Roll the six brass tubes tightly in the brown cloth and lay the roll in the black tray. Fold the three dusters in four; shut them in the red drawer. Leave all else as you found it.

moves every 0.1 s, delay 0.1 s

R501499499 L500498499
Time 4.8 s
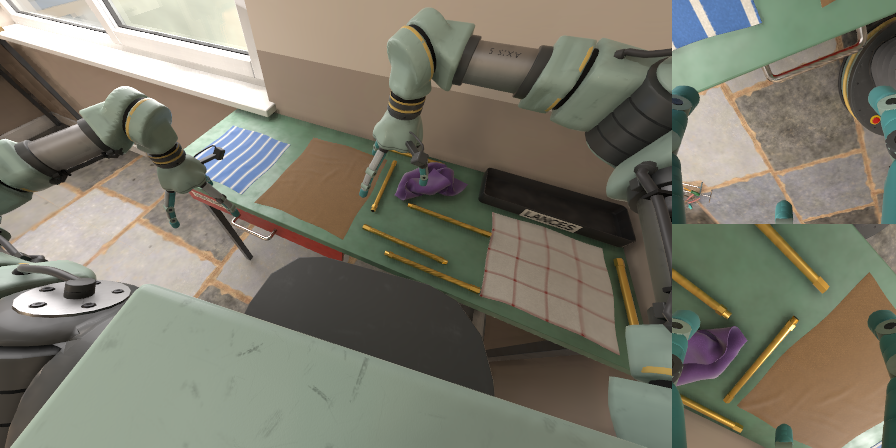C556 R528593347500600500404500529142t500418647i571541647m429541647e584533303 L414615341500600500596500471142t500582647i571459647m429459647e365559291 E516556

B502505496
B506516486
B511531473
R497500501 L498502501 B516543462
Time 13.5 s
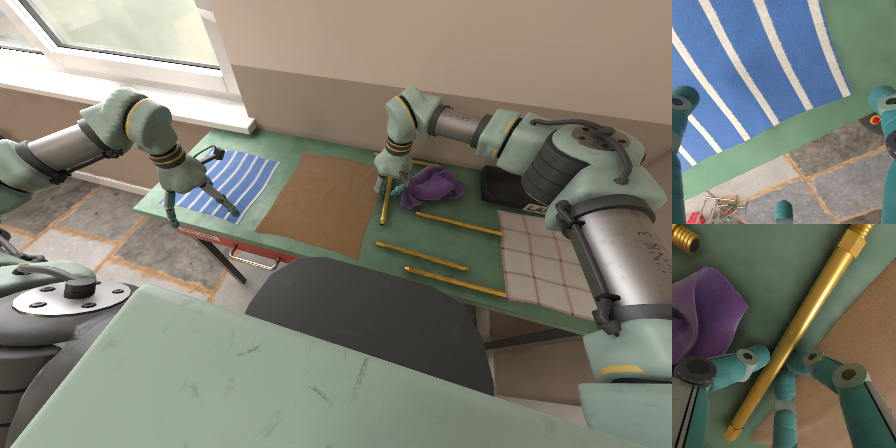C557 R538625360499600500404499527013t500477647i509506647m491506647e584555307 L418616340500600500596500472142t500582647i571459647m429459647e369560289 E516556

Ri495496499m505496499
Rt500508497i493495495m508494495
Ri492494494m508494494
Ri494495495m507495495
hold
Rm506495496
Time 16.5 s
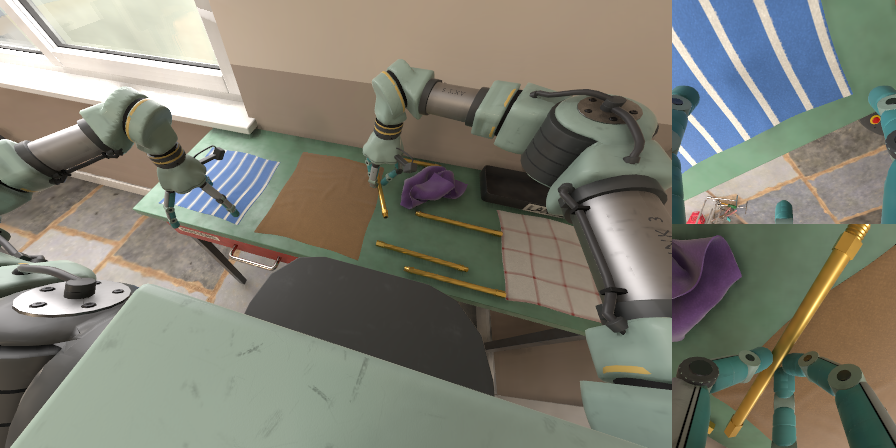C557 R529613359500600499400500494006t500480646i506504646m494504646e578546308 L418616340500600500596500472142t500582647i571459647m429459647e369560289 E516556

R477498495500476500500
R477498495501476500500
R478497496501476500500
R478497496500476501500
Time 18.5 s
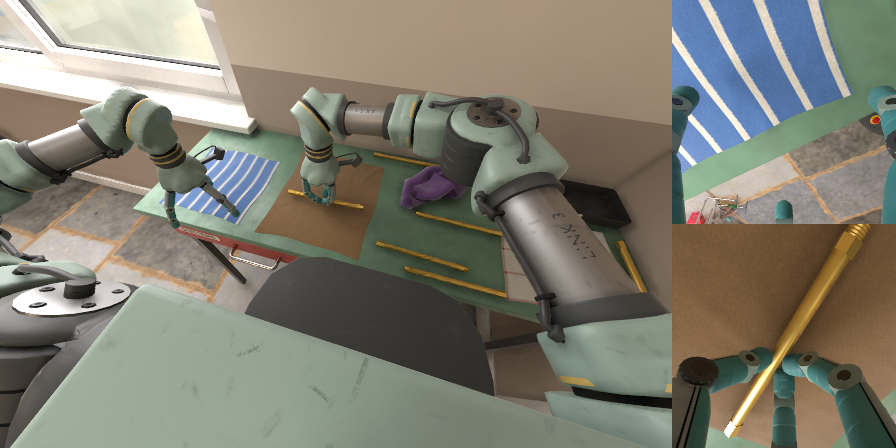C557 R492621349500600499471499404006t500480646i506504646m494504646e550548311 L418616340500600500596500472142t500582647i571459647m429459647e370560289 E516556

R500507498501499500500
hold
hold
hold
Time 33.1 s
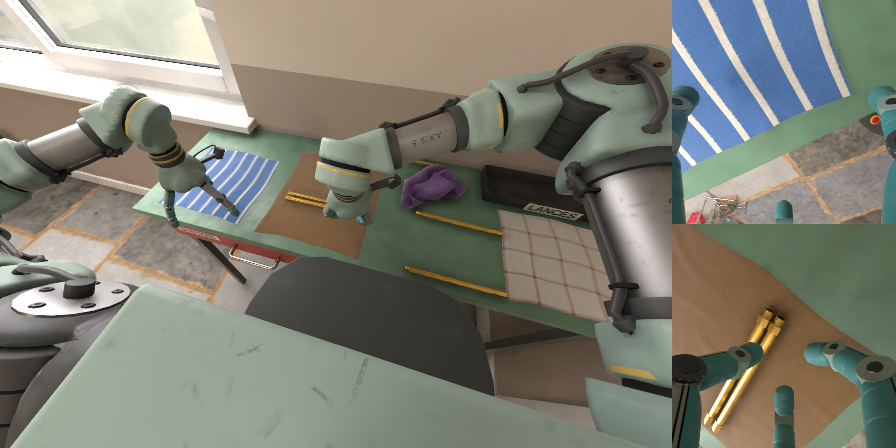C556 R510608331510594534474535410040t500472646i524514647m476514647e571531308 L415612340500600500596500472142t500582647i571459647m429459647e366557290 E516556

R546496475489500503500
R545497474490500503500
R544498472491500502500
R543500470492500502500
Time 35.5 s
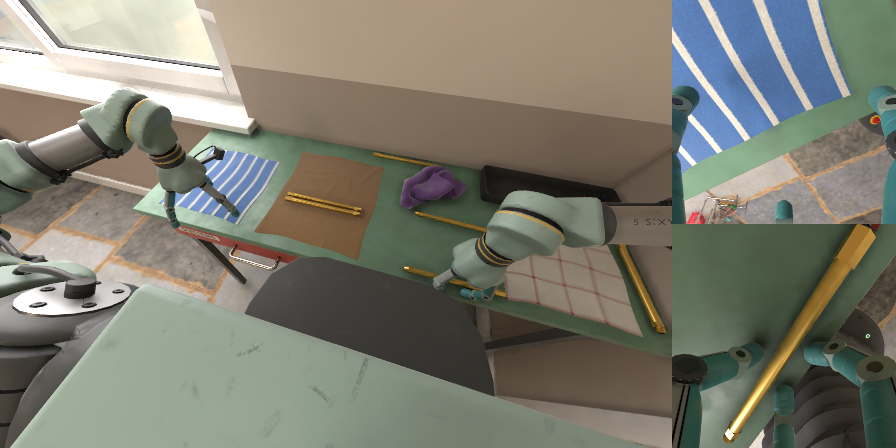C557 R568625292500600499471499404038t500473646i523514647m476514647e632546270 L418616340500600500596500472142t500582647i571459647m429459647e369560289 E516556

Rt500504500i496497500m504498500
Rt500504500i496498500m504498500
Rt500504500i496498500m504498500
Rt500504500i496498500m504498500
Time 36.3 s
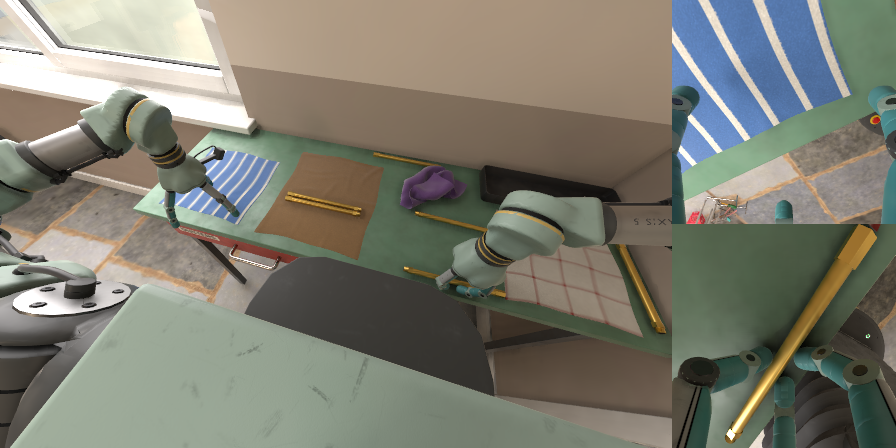C557 R568625292500600499471499404022t500479647i515509647m485510647e632546270 L418616340500600500596500472142t500582647i571459647m429459647e369560289 E516556

Ri495497500m504497500
Ri495497500m505497500
Ri495497500m505497500
Ri495496500m505497500
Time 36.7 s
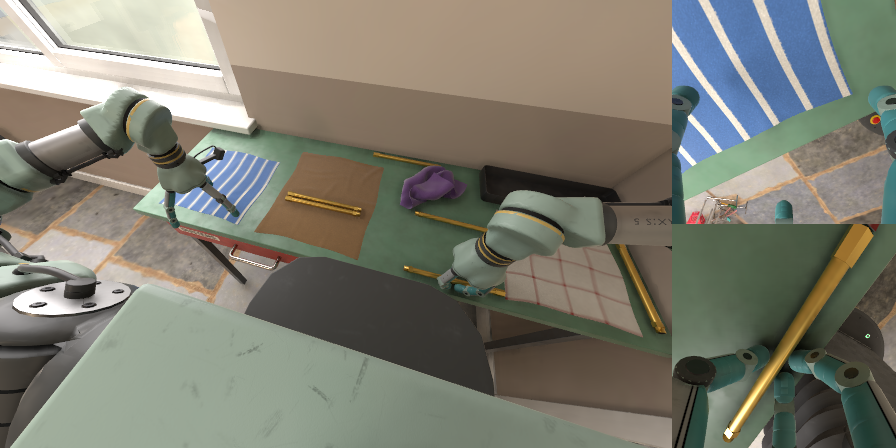C557 R568625292500600499471499404016t500477647i511507647m489507647e632546270 L418616340500600500596500472142t500582647i571459647m429459647e369560289 E516556

Rt500501500i495496499m505496499
Ri494496499m506496499
Rt500504499i495496497m505496497
Rt500507497i492495495m507495495
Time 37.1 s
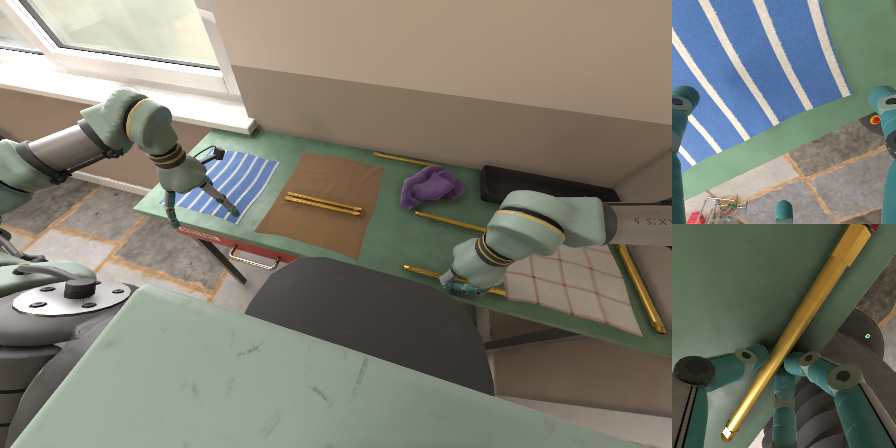C557 R568625292500600499471499404011t500476647i507505648m493505648e632546270 L418616340500600500596500472142t500582647i571459647m429459647e369560289 E516556

Rt500509497i492494495m508495495
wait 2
R501493500
R500486502
R497478506501500500500
R492474510502500499500
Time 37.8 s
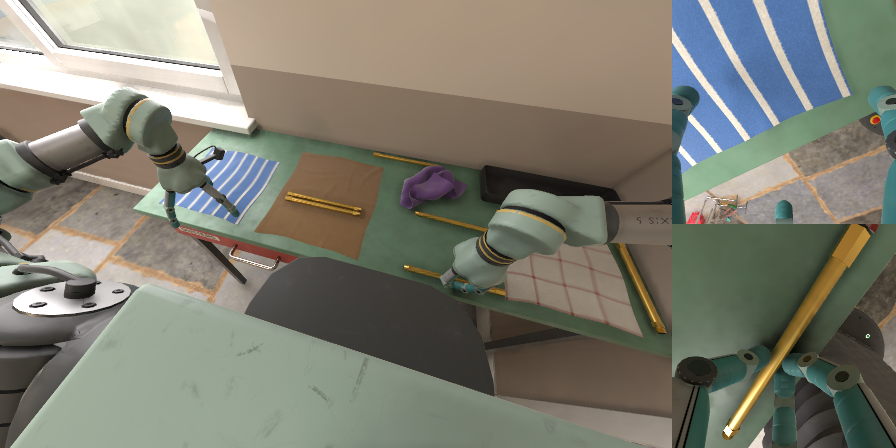C557 R568623292500600499471499404006t500480646i506503647m494503646e632545270 L418616340500600500596500472142t500582647i571459647m429459647e369560289 E516556

R484475514503500499500
R478479517504500499500
R471486519505500499500
R467491521506500498500e470492535
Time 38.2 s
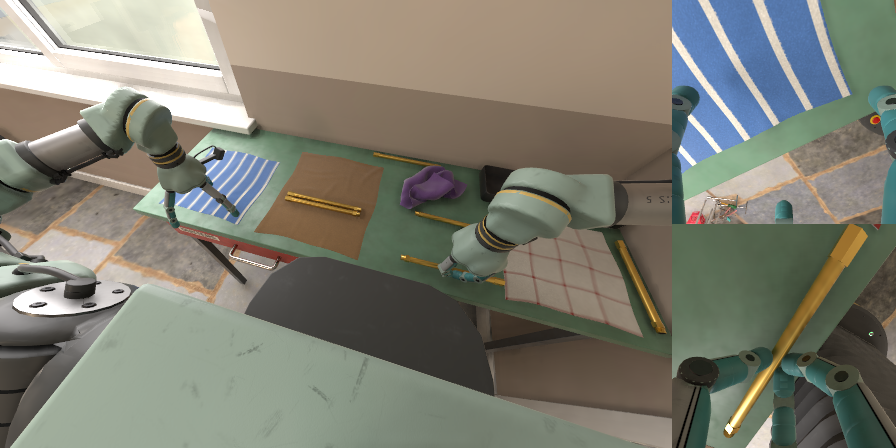C557 R564616296501600502471502404006t500480646i506503647m494503646e629541274 L418616340500600500596500472142t500582647i571459647m429459647e369560289 E516556

R463495522507500498500e465495538
R461497522507500498500e462495538
R461497523507500498500
R461497522507499499500
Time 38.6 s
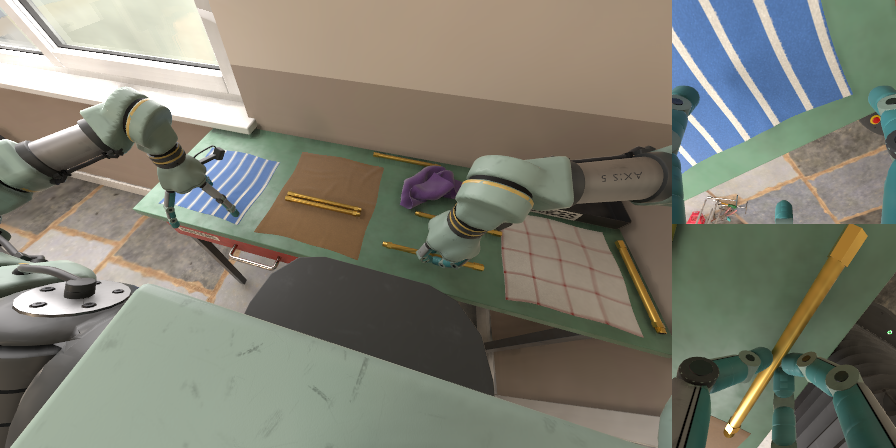C557 R554614304503600509472509405006t500481646i506503647m494503646e619538285 L418616340500600500596500472142t500582647i571459647m429459647e369560289 E516556

R461497523507499499500
R461497522507499499500
R461497523507500498500
R461497523507500498500
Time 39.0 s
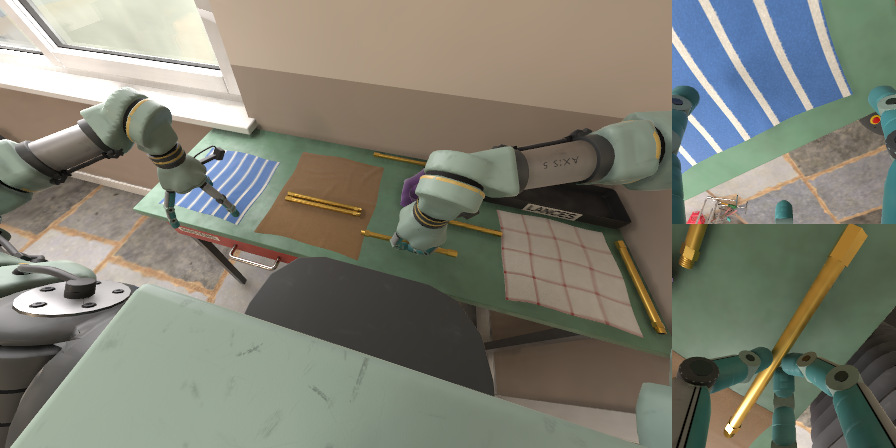C557 R541614311505599516472516405006t500481646i506503647m494503646e606538295 L418616340500600500596500472142t500582647i571459647m429459647e369560289 E516556

R461497523507500498500
R461497523507500498500
R461497522507500498500
R461497522507499499500
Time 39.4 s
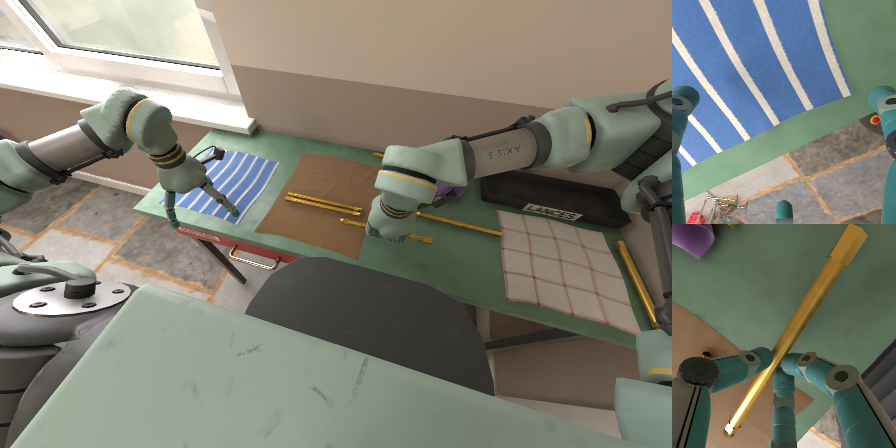C557 R529613319507597522473524407006t500481646i506503647m494504646e593537303 L418616340500600500596500472142t500582647i571459647m429459647e369560289 E516556

R461498522507499499500
R461499522508500498500
R461500521509500498500
R460502519509500498500
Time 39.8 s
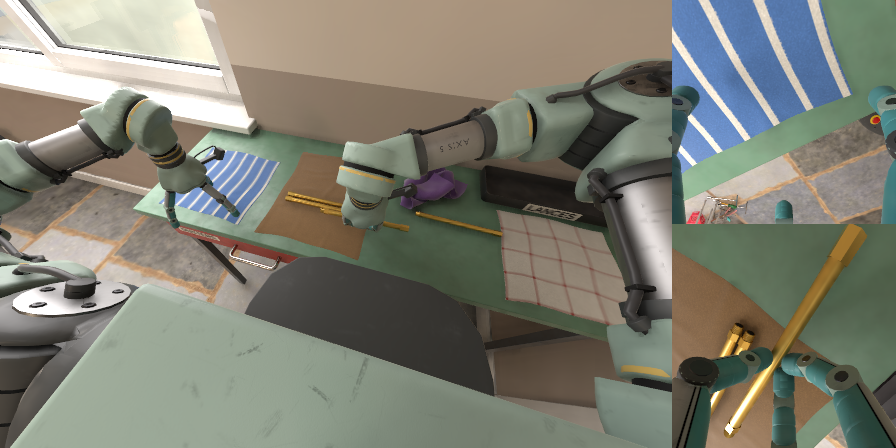C557 R517613326509595529474531408006t500481646i506503647m494504646e579537307 L418616340500600500596500472142t500582647i571459647m429459647e369560289 E516556

R460503518510500498500
R459505517510500497500
R460507517511500497500
R462510516510499497500
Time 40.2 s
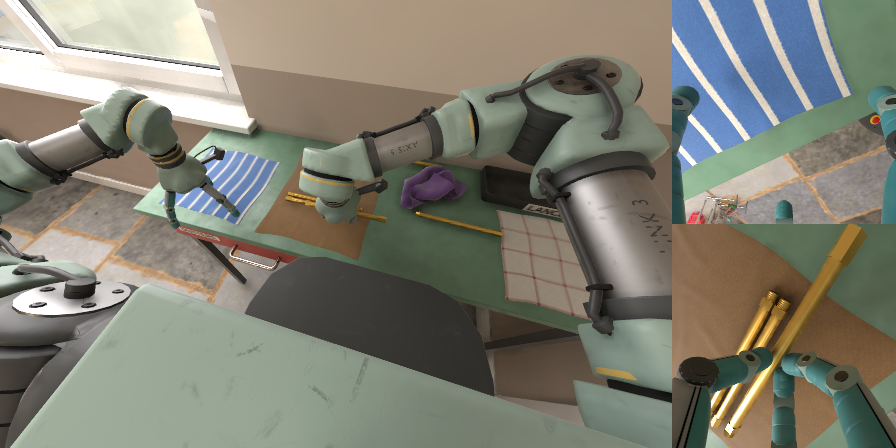C557 R504614333512592539475540412006t500481646i506503647m494504646e564538310 L418616340500600500596500472142t500582647i571459647m429459647e369560289 E516556

R465513515510500498500
R470515513509500498500
R479517510
R489518506
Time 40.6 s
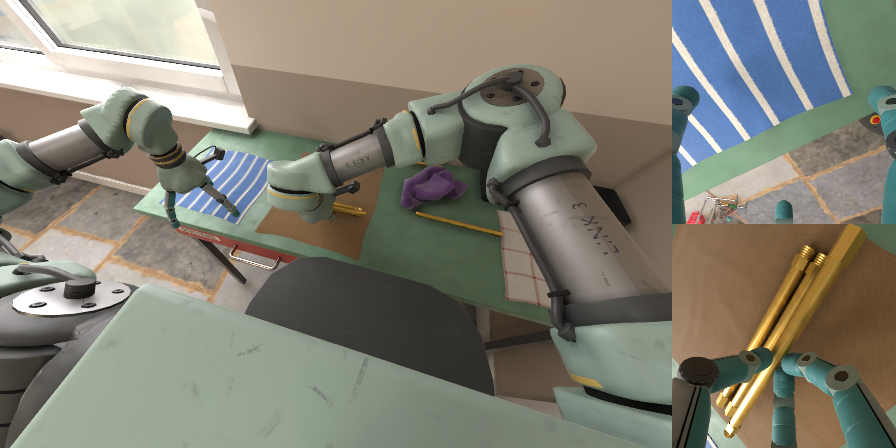C557 R493618339514587548476550417006t500481646i506503647m494504646e550540311 L418616340500600500596500472142t500582647i571459647m429459647e370560289 E516556

R497513503
hold
hold
hold
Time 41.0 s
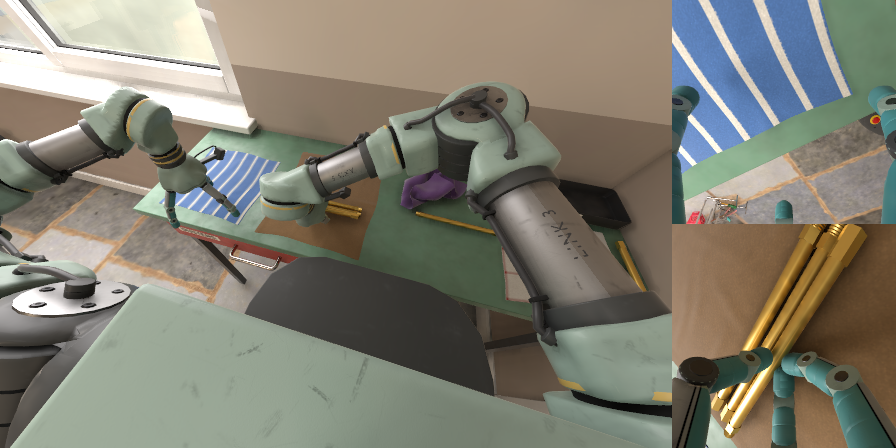C557 R490623341515585550477552418006t500481646i506503647m494504646e546544310 L418616340500600500596500472142t500582647i571459647m429459647e370560289 E516556

hold
R500499499i494497496m505497496
Rt500503499i501501498m499500498
Rt500501500i508505500m492504500
Ri511506500m490505500
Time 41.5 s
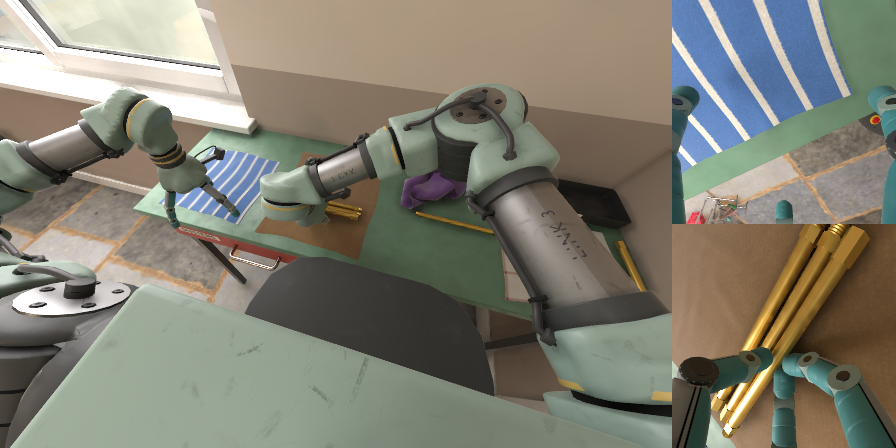C557 R490623341515585550477553418008t500481646i506505646m493505646e546545311 L418616340500600500596500472142t500582647i571459647m429459647e370560289 E516556

Rt500500501i510505501m490505501
hold
Ri502501500m498502500
hold
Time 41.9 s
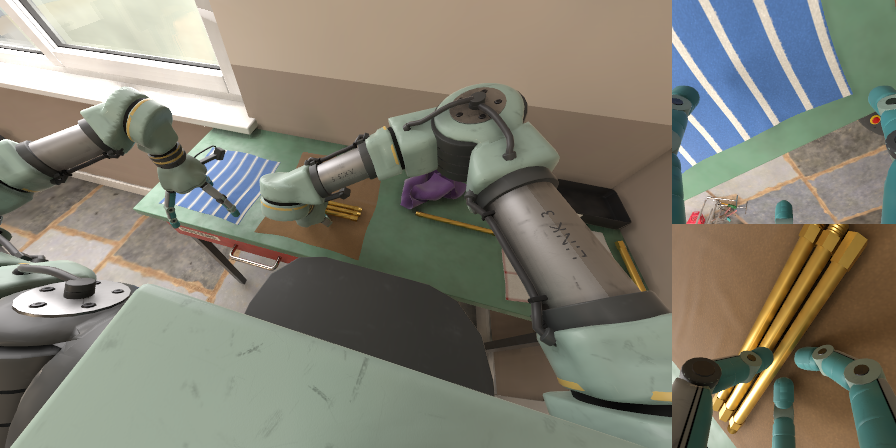C557 R490623341515585550477553418023t500481647i517510647m483510646e545545311 L418616340500600500596500472142t500582647i571459647m429459647e370560289 E516556

Rm501500500
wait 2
R501491498t500492499i507504500m493504500
R502483496t500491499i508504500m492504500
R507474494499500501500t500492500
R515471492496500501500
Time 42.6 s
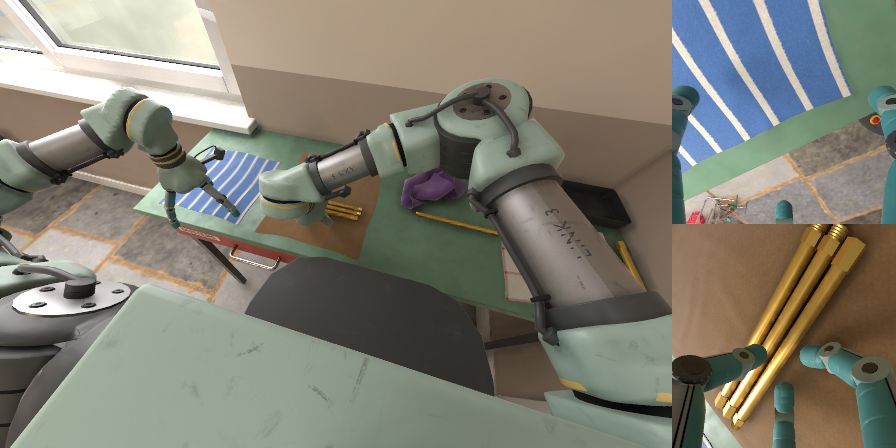C557 R490621340515585550477553418035t500474646i522513646m478513646e546543310 L418616340500600500596500472142t500582647i571459647m429459647e370560289 E516556

R526474492493500502500
R536480491491500502500
R544486491489500503500
R549490491489500503500
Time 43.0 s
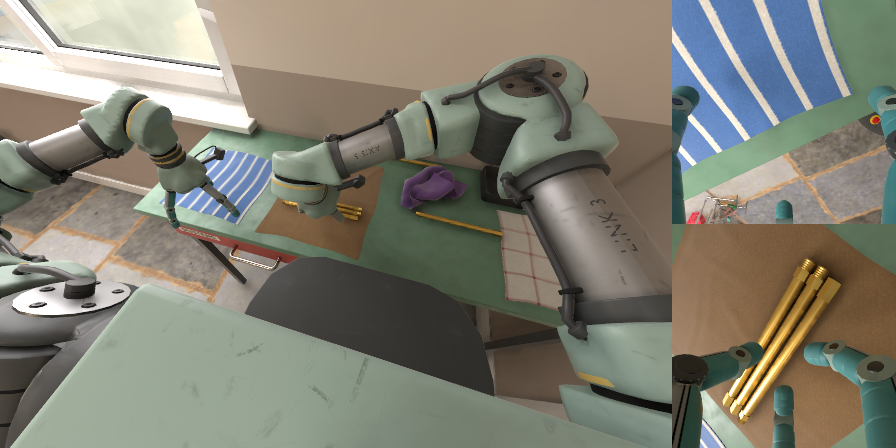C557 R498613338513589544476546415040t500472647i524514646m476514646e554538310 L418616340500600500596500472142t500582647i571459647m429459647e370560289 E516556

R551492492488500504500
R552493492488500504500
R552494492487500504500
R552494492487500503500
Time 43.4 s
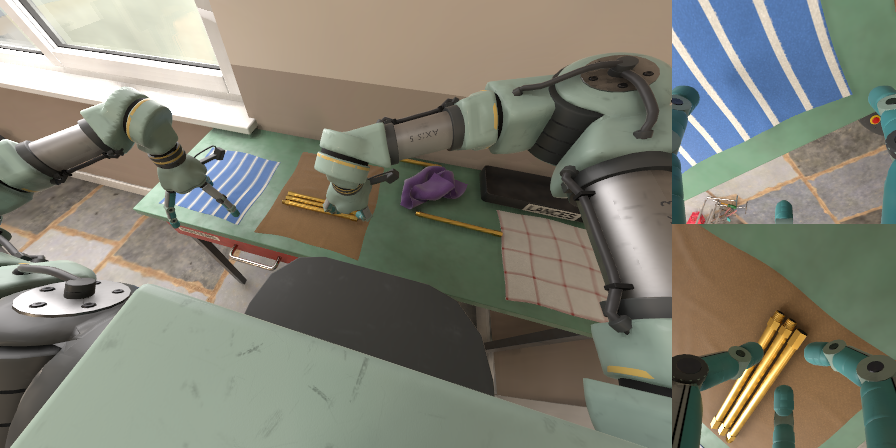C557 R513611335509594533474534410040t500472647i524514646m476514646e572536309 L418616340500600500596500472142t500582647i571459647m429459647e369560289 E516556

R552495493488500503500
R553497493490501503500
R553499495491501503500
R553500496493501502500
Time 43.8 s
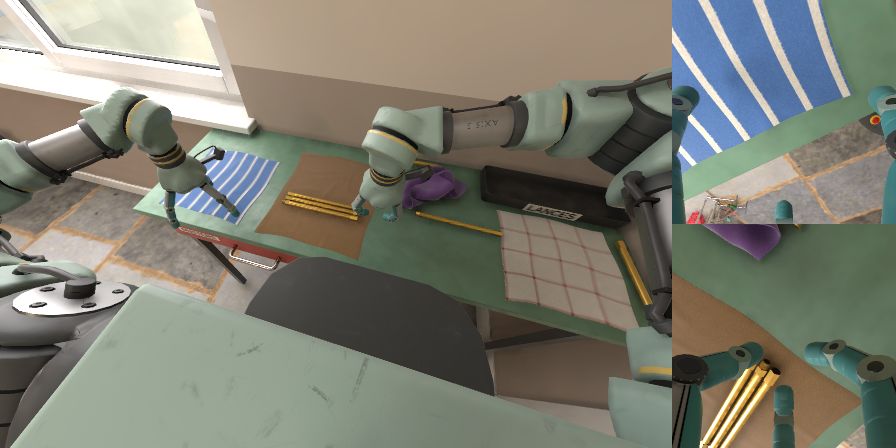C557 R529610333506598521473521406040t500472647i524514646m476514646e590537304 L418616340500600500596500472142t500582647i571459647m429459647e369560289 E516556

R553501497493501502500
R553502498494501501500
R553502498494501501500
R553502498495501501500e533500476
